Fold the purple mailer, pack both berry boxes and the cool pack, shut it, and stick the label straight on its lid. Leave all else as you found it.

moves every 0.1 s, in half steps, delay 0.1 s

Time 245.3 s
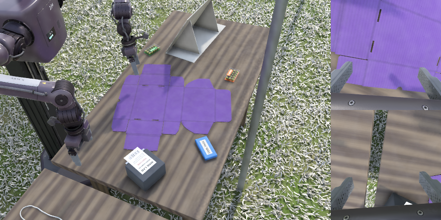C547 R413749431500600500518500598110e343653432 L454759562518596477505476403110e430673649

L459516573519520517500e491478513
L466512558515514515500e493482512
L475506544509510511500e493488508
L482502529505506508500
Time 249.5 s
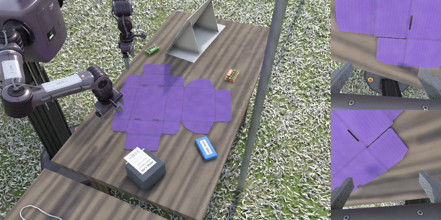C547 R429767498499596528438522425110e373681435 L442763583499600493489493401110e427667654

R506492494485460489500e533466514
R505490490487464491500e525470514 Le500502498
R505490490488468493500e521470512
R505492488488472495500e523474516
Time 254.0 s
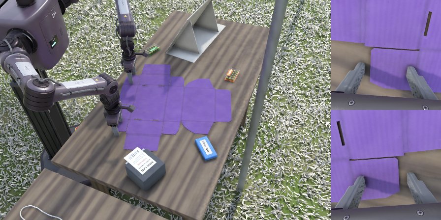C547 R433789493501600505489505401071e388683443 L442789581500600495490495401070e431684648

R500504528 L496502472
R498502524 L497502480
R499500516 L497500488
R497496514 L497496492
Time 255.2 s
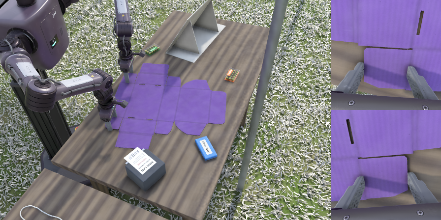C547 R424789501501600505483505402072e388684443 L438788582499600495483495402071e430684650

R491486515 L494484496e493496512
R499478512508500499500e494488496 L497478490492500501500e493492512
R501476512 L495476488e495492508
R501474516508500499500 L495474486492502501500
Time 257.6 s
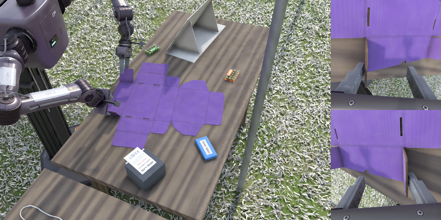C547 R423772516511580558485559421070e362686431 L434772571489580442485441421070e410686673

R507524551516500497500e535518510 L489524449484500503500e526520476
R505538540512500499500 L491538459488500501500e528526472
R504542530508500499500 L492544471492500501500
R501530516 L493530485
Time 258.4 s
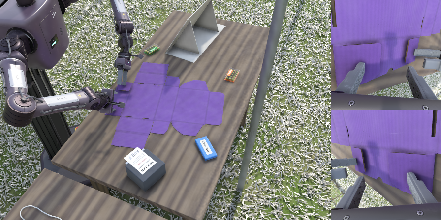C547 R426780529513571569487570430070e370692434 L431780557487571431486430430070e417692667

R497482462472500504500 L511482539528500496500
R497476452466500506500 L515476547533500492500
R497476452465500508500 L515476547535500492500
R501478454465500508500 L519478543534500494500
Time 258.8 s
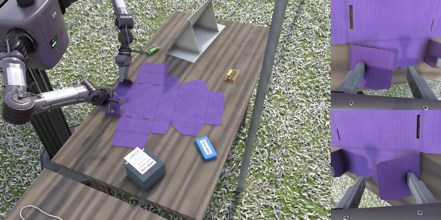C547 R425777522511582556485557419070e370688434 L433777564489582444485443419070e417687667

R509482457466500506500 L525482538534500494500
R531490456466500506500 L546490531535500492500
R555498456468500506500e571470539 L567498523533500492500e545470435
R575506459472500504500 L583508512528500494500e549472423
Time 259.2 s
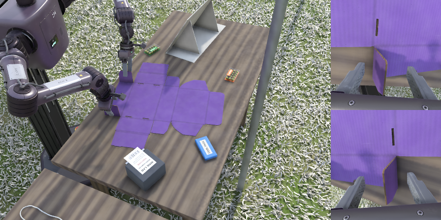C547 R428774512506594533482533407070e378682437 L440774572494594467482466407070e422681661

R585512462474500500500 L592514502523500492500e543484425
R589514462480500495500 L596514503515500487500
R587510460487500489500 L596510507509500487500
R585508460491502487500 L596508509505498484500
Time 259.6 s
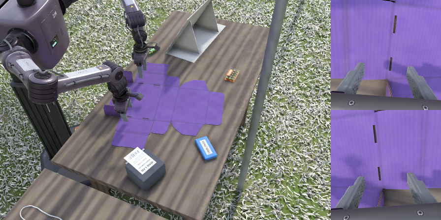C547 R447777502506599515482515403070e392678447 L461776574500599484481484403070e431677646

R587510458491502487500 L596510509505498484500
R587510456489500487500 L596510509505500484500
R587514458491500487500e535506539 L596514509503500484500
R576534471493500487500 L580534502503500486500
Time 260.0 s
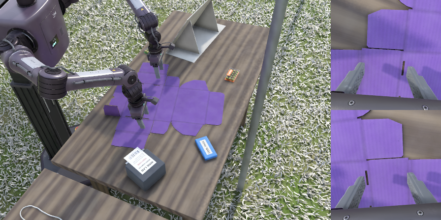C547 R467779493515599507483509402070e398679453 L483779576511599488480491402070e435678638

R559552486495500490500 L561552494501500488500
R530546496496500494500 L530546494
R506524502 L506526496
R497506512 L493508489500500498500
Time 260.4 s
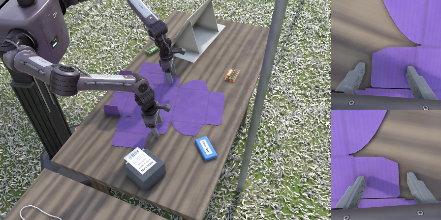C547 R481788488521598503483506402070e405684460 L497788575518598489480493402070e437684630

R497504518 L491504483
R500504522 L491504479
R500504524 L494502477
R501502520
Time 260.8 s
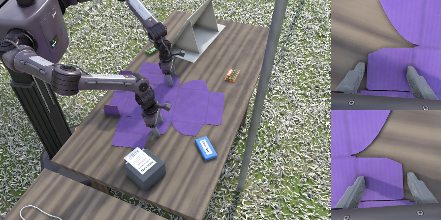C547 R481789490522598501483505402071e406685462 L497789573520598491480495402070e437685627

R499498514 L495498492
R499492514506500498500 L494490494
R499482514 L494482494494500502500
R497474514508498499500 L493474489492502501500
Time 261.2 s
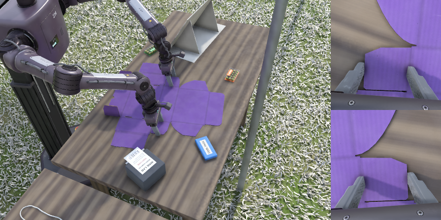C547 R482789491522598501482505402071e406685463 L497788572519598491480495402071e438685627

R497470516 L493470487e500486500
R497468518508498499500 L491468485494502502500e500484498
R499470518508498499500 L491470483492502501500
R499480516 L493482485
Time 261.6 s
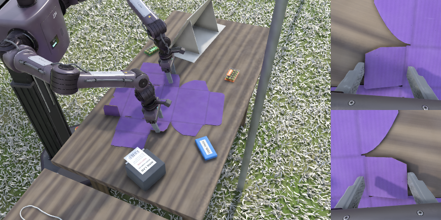C547 R481783492522597504483508402071e405682460 L497783571519598488479492402071e437682629

hold
hold
hold
R494502496508498499500 L498502504494502502500
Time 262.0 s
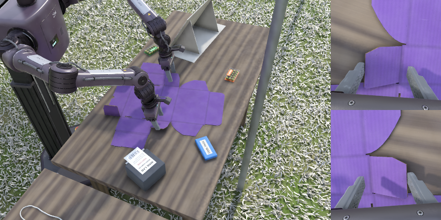C547 R482780493522597505483509402071e404681460 L496781570519597487479491403071e437681629

R491510481510498499500 L501508514490502501500
R491528479508500499500 L501526518492502501500
R495540490506500498500 L497540512494502502500
R498526504506498498500 L494528498494500502500
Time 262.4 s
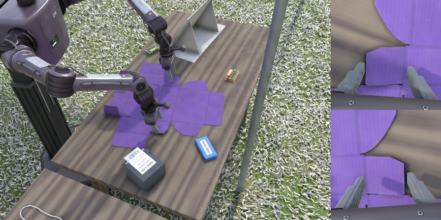C547 R481784490523597510484514402070e402683457 L497783572518597482478486403070e436683632

R499502514510498499500 L495502488490500501500
R501474520520496495500 L493474481480504503500
R498456522530494494500 L491456481470508506500
R500446532537492493500 L488446473463510507500
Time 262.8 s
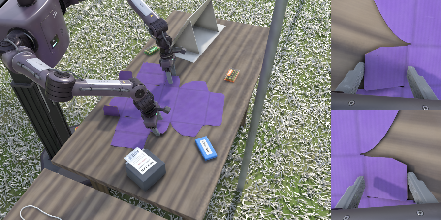C547 R481786491524595519486522404071e400686455 L497785571516595474477478405071e436685636

R501448540539490493500 L487448463461510507500
R505456550539490493500 L487456455461510507500
R507462551535492492500 L489462453464508505500
R506472555530492494500 L486472447470506506500
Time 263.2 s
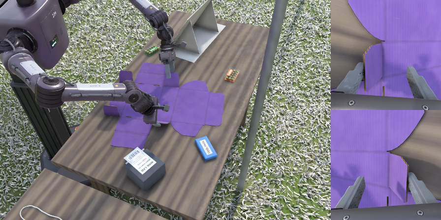C547 R482775498527585545493548413070e394686448 L495775565508585449473452416070e432686644

R506486561526494496500 L484486441474506504500
R506506559520496495500 L484506443478506504500
R507524551516496497500 L487524451484504503500
R505538540512498497500 L491538459490502501500
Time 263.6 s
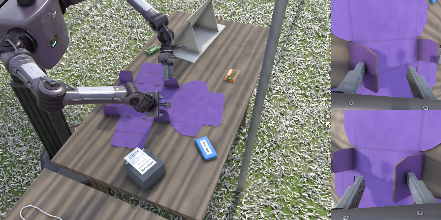C547 R484771509528575560499563423070e394691449 L492771554503574433472437428070e432691643

R504542532506498498500 L492544469494500502500
R501528516 L493528485
R498508506 L496508496498500500500
hold
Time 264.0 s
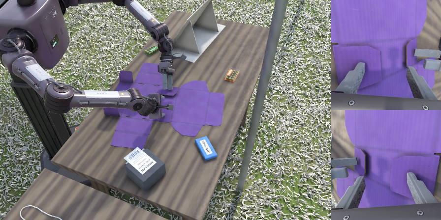C547 R485780517527570566501569427070e397697453 L491780546501570428472431433070e433698639

R498500502502500498500
hold
R498500502
R498498498498502502500 L498498504502500500500
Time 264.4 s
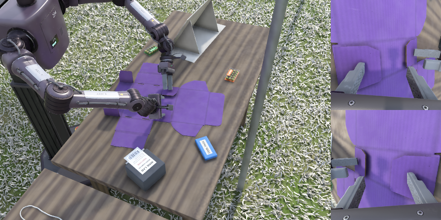C547 R485780517528569567501569428070e397698453 L491780546501569428472431433070e433698638

R491490479486504503500 L500490522514496497500
R485480459472506506500e503454492 L503480544528494494500e506452504
R482472449466508506500e505446492 L500472552535492492500
R481472451464508505500 L500472552537492493500
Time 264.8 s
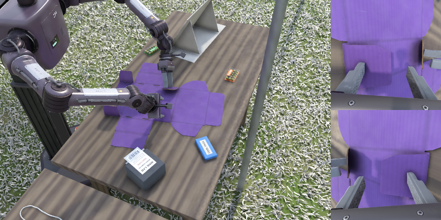C547 R484778513528577558498561420070e396693451 L491778550504577436472440425070e434692640

R477478456463508507500 L495478550536494495500
R471484462463508509500 L487484545534494494500
R450496472467506514500 L463496544536494500500
R427504481473504520500 L439504546535494508500
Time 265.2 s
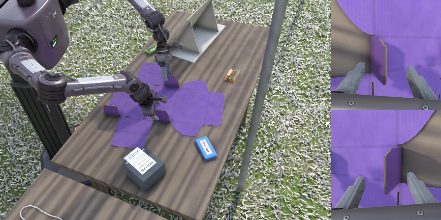C547 R480774504526590536490539409070e396683451 L491773560511590457474461412070e434682641

R416512470477504520500 L434512558529496512500
R419516454481504519500 L443516572523498512500
R428518433487502515500e477490480 L460518589517498509500
R440514418491500513500 L475516603512500507500
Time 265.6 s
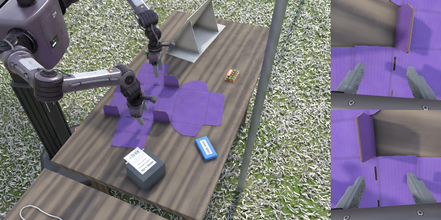C547 R462776495513598514482516403070e394679449 L478776574506598482479483404070e433678642

R444514410493500512500 L483514607510500507500e479496541
R448518414493500510500 L485518599510500507500e482494533
R457540431495500508500 L484540579510500507500
R471558456498500506500 L488558551506500504500
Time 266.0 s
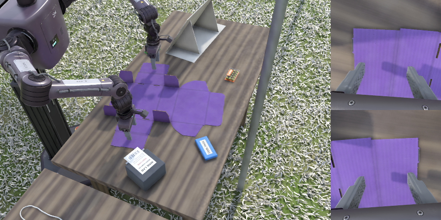C547 R451779478505599509481510402070e385678442 L474779594501599489480490402070e428676653

R486548477498500504500 L494548526504500502500
R496526498 L498526506
R499508510 L497510492
R499504520 L493504483
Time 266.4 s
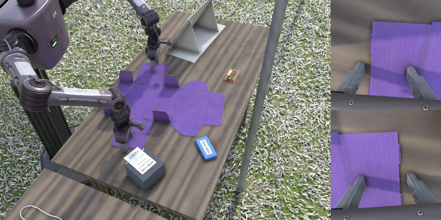C547 R446789470501600507481507402070e385681441 L472789604498600494481493402070e428680653

R500504526 L492502475
R502504528 L492502473
R503502520 L495500482
R501498516 L497498490
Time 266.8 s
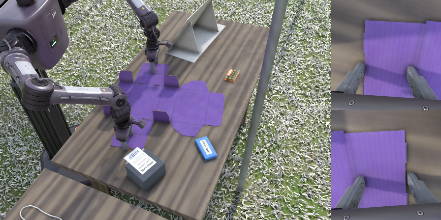C547 R446789473501600505481505402071e387682443 L472789601499600495481495402071e429681651

R501490516 L497490490494500502500
R501482514506500498500 L497480490
R501472514508500499500 L495472488492500499500
R501468516508500497500 L495468486490502499500
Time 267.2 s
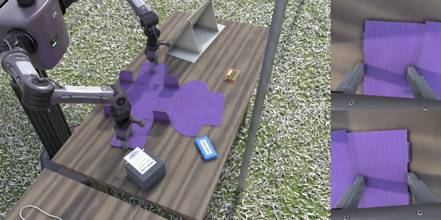C547 R446788473501600505481505402072e386681442 L472788601498600495481495402071e429680652

R503466520508500497500 L495466482490502501500
R502464522510498499500 L496464478492500501500
R504464526510498499500 L494464474492500501500
R504468528508500499500 L494468472490502501500
